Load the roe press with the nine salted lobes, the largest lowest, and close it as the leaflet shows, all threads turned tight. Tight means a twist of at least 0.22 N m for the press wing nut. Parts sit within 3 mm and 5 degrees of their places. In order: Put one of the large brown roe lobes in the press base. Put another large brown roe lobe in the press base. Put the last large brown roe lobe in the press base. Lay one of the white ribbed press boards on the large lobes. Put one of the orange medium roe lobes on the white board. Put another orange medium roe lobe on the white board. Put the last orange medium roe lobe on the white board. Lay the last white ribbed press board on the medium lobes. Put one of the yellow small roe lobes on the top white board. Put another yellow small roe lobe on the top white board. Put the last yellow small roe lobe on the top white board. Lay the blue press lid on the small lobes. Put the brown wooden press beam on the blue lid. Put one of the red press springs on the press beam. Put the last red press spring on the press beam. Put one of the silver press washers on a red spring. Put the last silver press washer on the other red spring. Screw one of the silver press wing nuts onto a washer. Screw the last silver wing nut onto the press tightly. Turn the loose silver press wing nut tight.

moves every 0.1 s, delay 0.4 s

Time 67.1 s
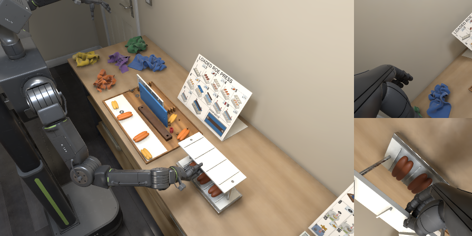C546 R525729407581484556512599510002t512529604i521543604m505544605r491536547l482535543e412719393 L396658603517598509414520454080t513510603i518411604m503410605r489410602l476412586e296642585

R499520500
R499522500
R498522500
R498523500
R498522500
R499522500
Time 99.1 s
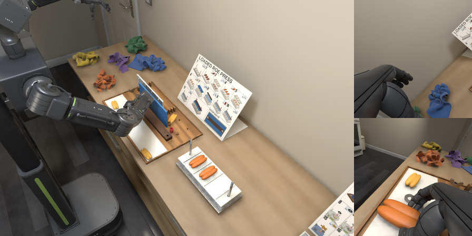C546 R429764518463591479452500588036t513514604i520563605m505562605r492533553l482533548e443700440 L396658603518598509414520454080t513510603i518411604m503410605r489410602l476412586e296642585

R525458473502522501500
R539454460503530502500i499497500r500501499l500501499e516475429
R548454449503534503500e511471420
R553457444504535504500e503469421
R555460441503536504500t500507499r500501499l500500499
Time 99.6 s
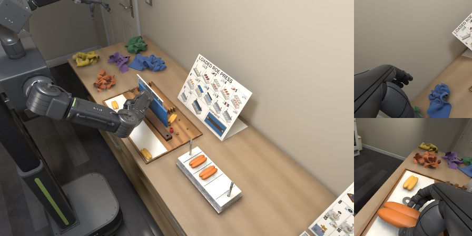C546 R430760518462591482456500590035t513514604i520561605m505562605r492533550l482533545e445698436 L396658604518598509414520454080t513510603i518411604m503410605r489410602l476412586e296642585

R556464440503537504500
R556467439502539504500
R556470439502540505500
R555471439501540505500
R554474439501540505500
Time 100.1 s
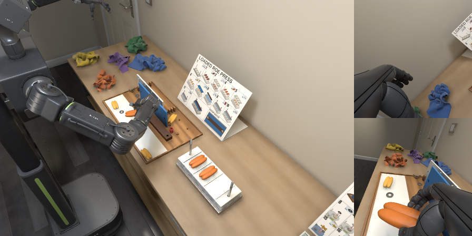C546 R448742500456590504499495600035t513514604i520561605m505562605r492534549l482534544e449687406 L396658603518598509414520454080t513510603i518411604m503410605r489410602l476412586e296642584

R553476440500541504500
R552478440500541504500
R551479441499541504500
R550481441499541504500
R550483442498541503500
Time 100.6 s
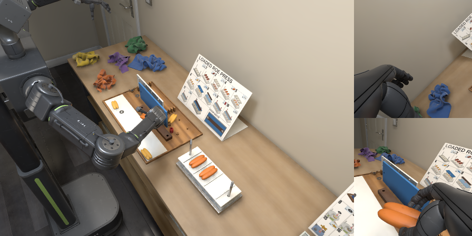C546 R470730478460587529551495586035t513514604i520561605m505562605r492535549l482534544e442674382 L396658603518598509414520454080t513510603i518411604m503410605r489410602l476412586e296642585

R550486442498541503500
R550488441497541503500
R550490441497541502500
R551492439496541502500
R551496439496541501500
